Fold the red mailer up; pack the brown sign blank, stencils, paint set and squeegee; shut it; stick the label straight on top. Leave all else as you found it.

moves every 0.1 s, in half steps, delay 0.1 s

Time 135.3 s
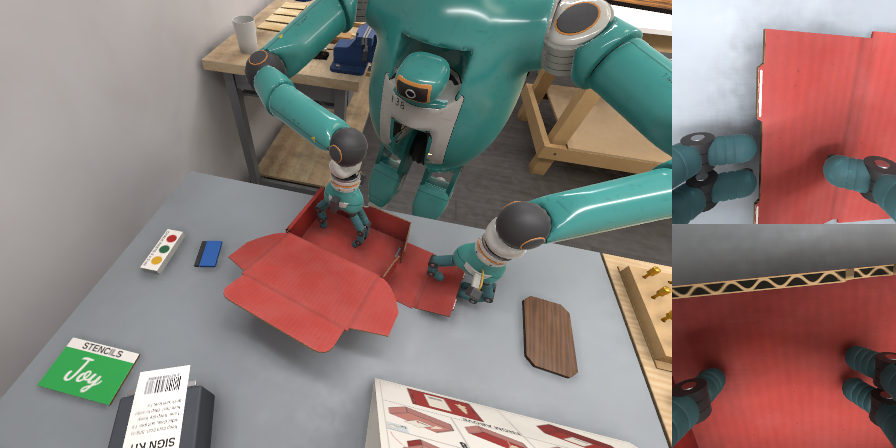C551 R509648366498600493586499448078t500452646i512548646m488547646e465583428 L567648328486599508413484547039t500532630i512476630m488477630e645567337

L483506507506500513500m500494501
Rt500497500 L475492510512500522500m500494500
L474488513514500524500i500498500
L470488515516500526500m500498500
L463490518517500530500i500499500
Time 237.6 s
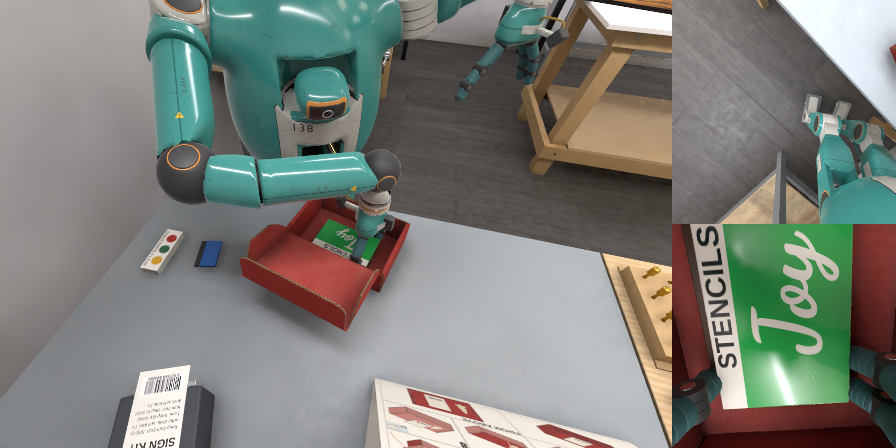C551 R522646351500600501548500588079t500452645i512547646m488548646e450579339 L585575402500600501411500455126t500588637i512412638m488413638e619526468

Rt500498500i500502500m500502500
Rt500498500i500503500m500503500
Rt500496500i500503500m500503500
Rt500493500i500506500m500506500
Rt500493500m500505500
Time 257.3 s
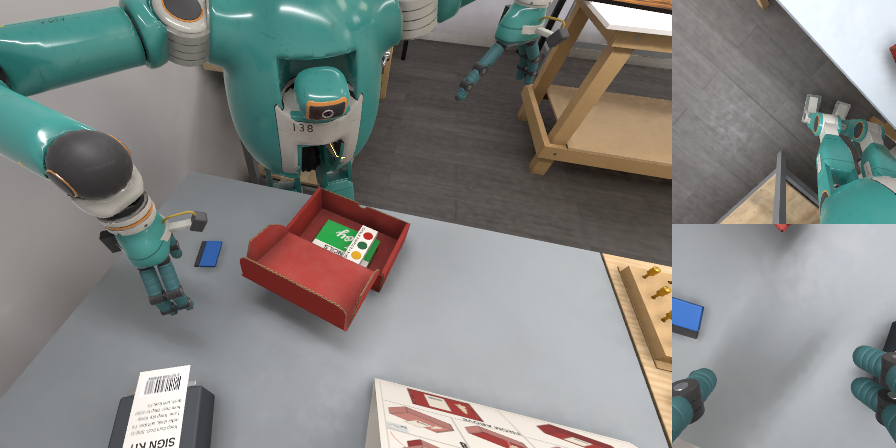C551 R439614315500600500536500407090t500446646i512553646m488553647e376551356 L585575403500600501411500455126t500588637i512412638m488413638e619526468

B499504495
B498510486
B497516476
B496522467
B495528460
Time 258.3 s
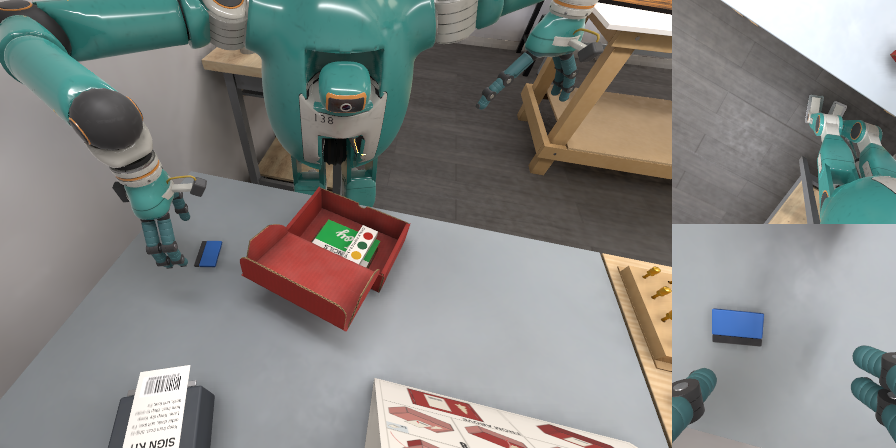C551 R433614339500600500512499401090t500446646i512553646m488553647e382551394 L596575389500600501402500479126t500588637i512412638m488413638e645526444

B495526462
B496521470
B498515479
B499508488
hold
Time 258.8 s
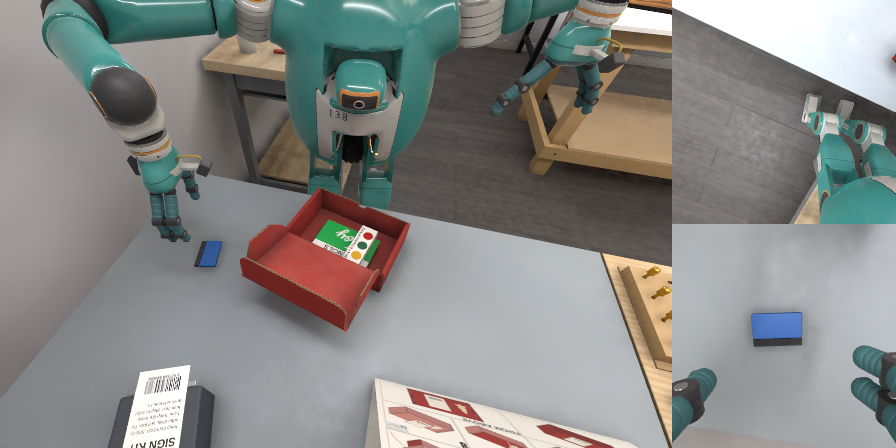C551 R433614349500600499502499400090t500446646i512553646m488553647e388551409 L600575382500600501401500489126t500588637i512412638m488413638e654526432

hold
hold
hold
hold
R498530500
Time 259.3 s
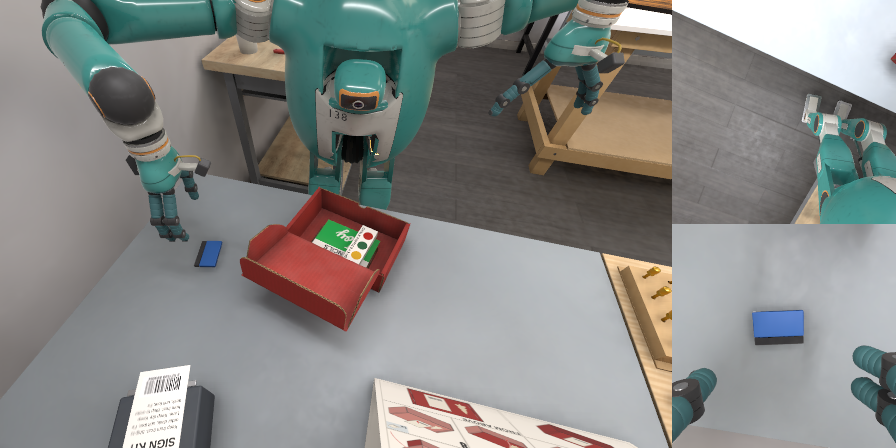C551 R432614350500600500502500400090t500446646i512553646m488553647e388551410 L599575382500600501401500489126t500588637i512412638m488413638e654526432

R496562501
R496582501
R496586499500502500500
R498580498
R500566498
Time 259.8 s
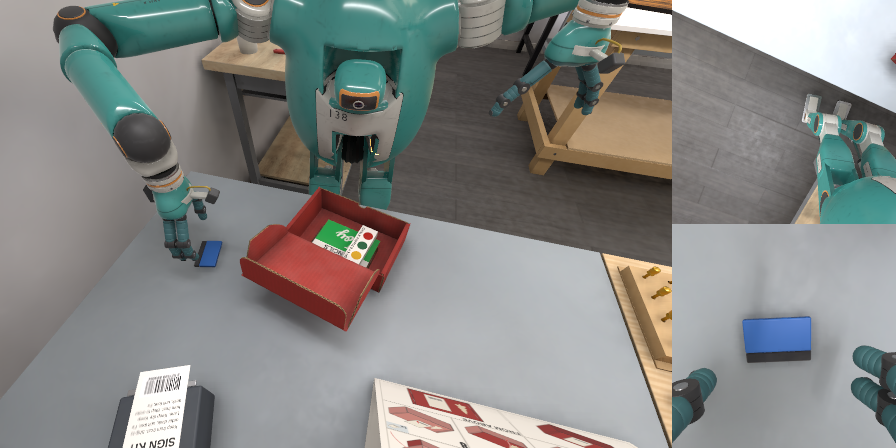C551 R431633350500600500501500400090t500446646i512553646m488553647e388559409 L599575382500600501401500489126t500588637i512412638m488413638e654526432

R500554500
R498540500
R500522500
hold
hold
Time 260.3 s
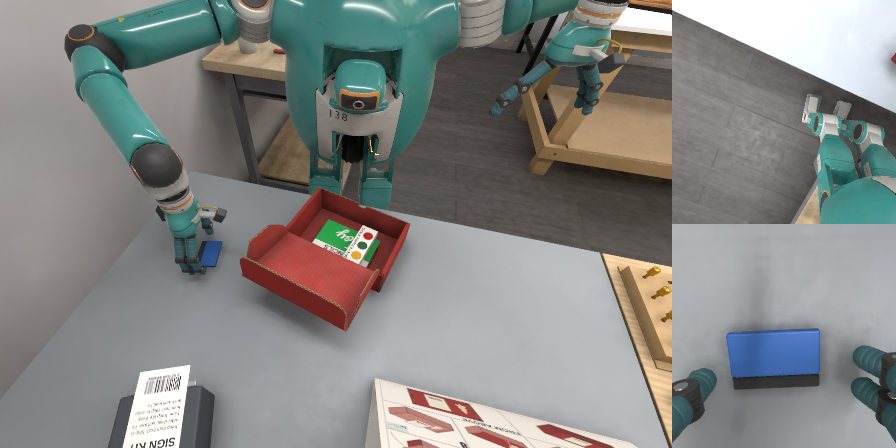C551 R431644350500600500501500400090t500446646i512553646m488553647e389565408 L599575382500600500401500489126t500588637i512412638m488413638e655526432

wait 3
R500504502
R501508506
R503508508500502500500
R501508506
R500510502
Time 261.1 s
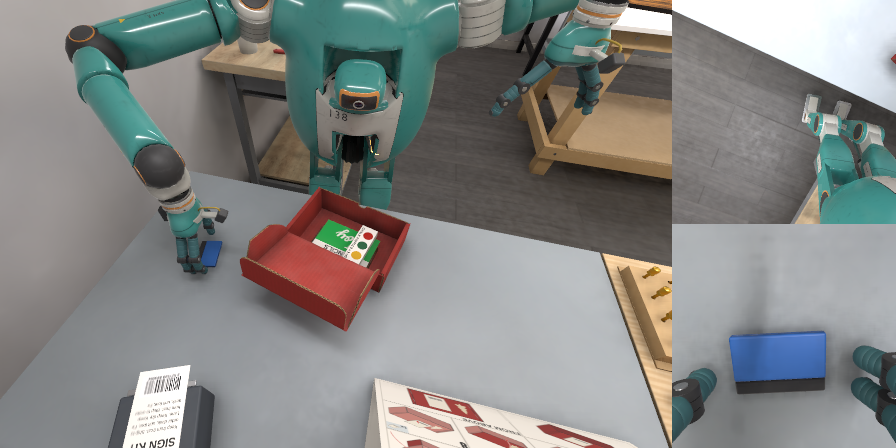C551 R431645351500600500500500400090t500446646i512553646m488553647e389566409 L599575382500600501401500489126t500588637i512412638m488413638e654526432

R500510500
R500510500
R500510500
R500510500
R500510500
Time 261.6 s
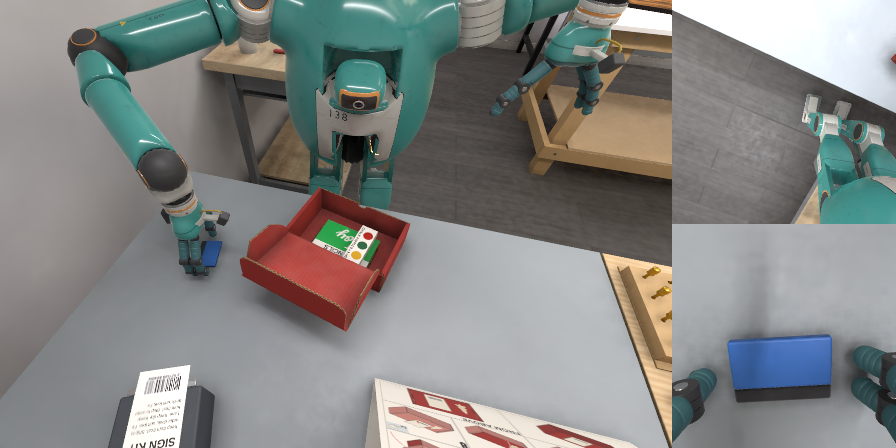C551 R431648351500600500500500400090t500446646i512553646m488553647e389567408 L599575382500600501401500489126t500588637i512412638m488413638e654526432

R500512500
R500500500
hold
hold
hold
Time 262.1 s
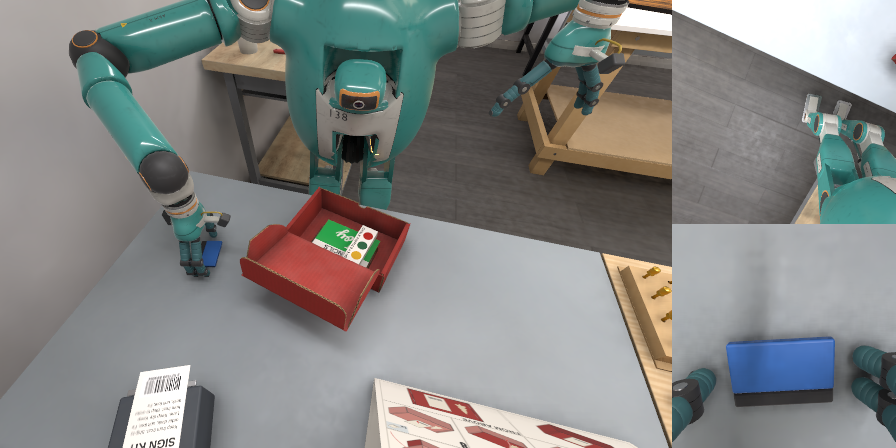C551 R431649351500600500500500400090t500446646i512553646m488553646e389568408 L599576382500600501401500489126t500588637i512412638m488413638e655526432

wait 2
Rt500501500
R500502500
R500506500
R500508500
Rt500504500i500497500m500497500
Rt500512500i500489500m500489500
Rt500513500i500488500m500487500
R500506500i500487500m500487500
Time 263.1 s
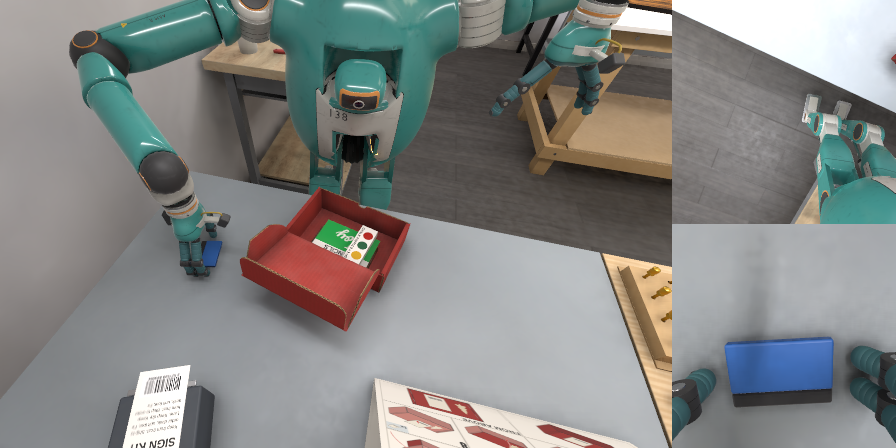C551 R431649351500600500500500400081t500449645i512547646m488547646e389568408 L599576382500600501401500489126t500588637i512412638m488413638e654526432

Rt500509500i500488500m500487500
R500506500t500507500i500495500m500495500
Rt500507500i500495500m500495500
Rt500497500i500499500m500499500
Rt500501500i500495500m500495500
Rt500506500i500492499m500492499
Rt500509500i500491499m500491499
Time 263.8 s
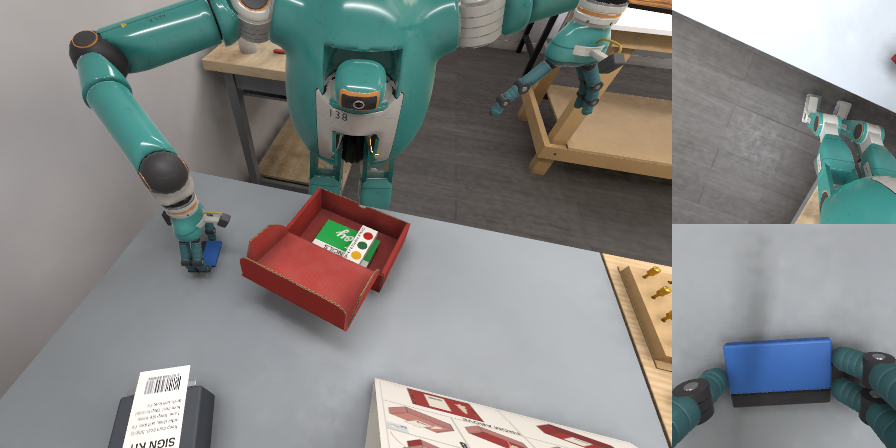C551 R431649351500600500500500400066t500454645i512537646m488537646e389568408 L599575382500600501401500489126t500588637i512412638m488413638e654526432

hold
Rt500513499i500490499m500491499
R498508502
hold
hold
R500506502
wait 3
R498498502
R498486502
R500472500
R502460500
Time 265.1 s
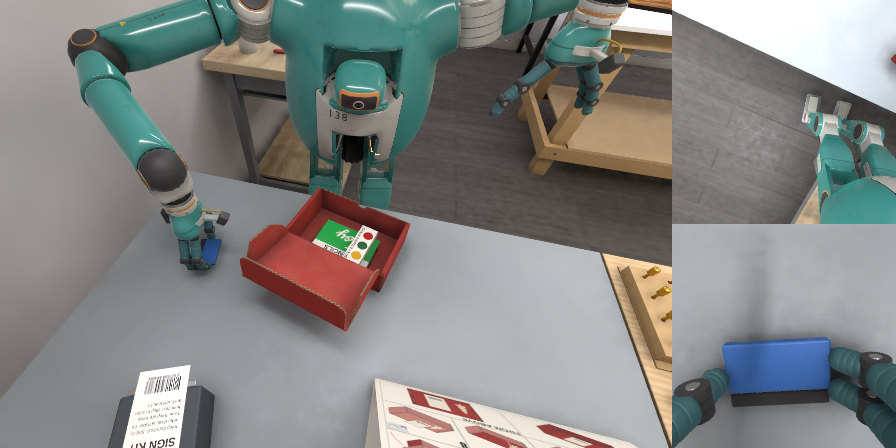C551 R431647351500600500500500400065t500455645i512537646m488537646e389567409 L599575382500600501401500489126t500588637i512412638m488413638e654526432

R500444500
R500434500
R500458502
R500486500
hold
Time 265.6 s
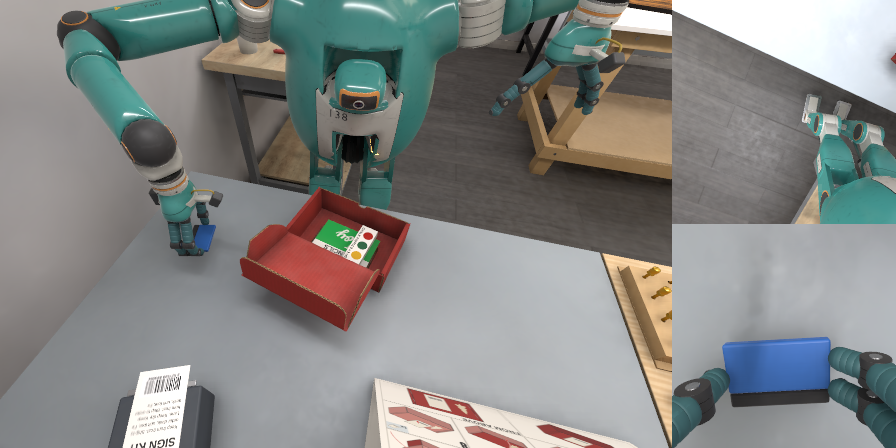C551 R431634351500600500500500400065t500455645i512537646m488537646e388561410 L599575382500600500401500489126t500588637i512412638m488413638e654526432

hold
R521494519500476502500
R543486537500450502500
R550482546500440500500
R550482546500440500500
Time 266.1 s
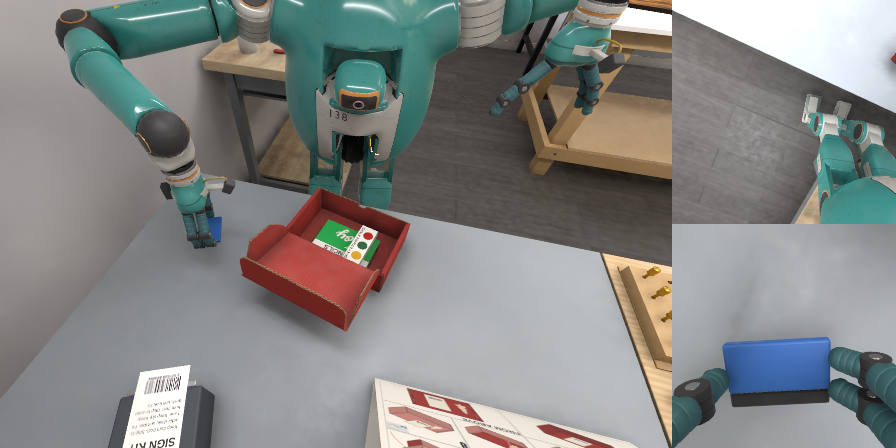C551 R439631358500600500530500405065t500455645i512537646m488537646e387559410 L599575382500600500401500489126t500588637i512412638m488413638e654526432

R550482544502442502500
R550482544502442502500
R550482546502440500500e506492487
R550482546500440500500e508492485
R552482544500442500500
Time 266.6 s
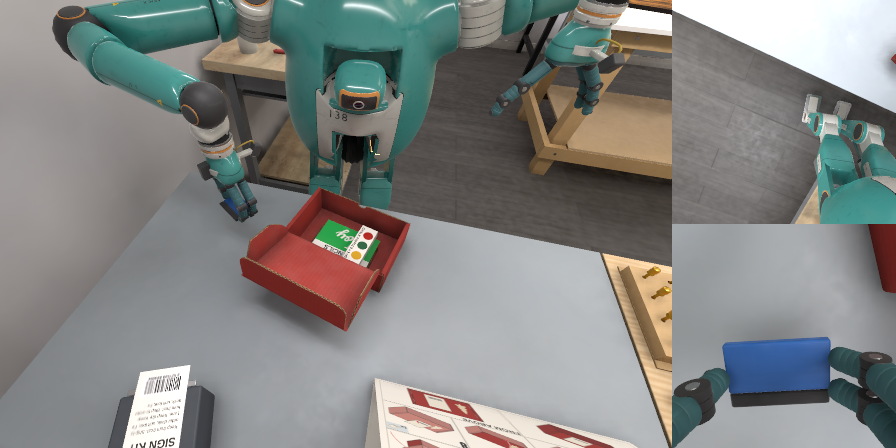C551 R451627369499600500573500432065t500455645i512537646m488537646e388558408 L599575382500600501401500489126t500588637i512412638m488413638e654526432

R551482540502442500500
R555484525502440500500
R558486509502440500500
R565488503502442500500
R570492505500442500500
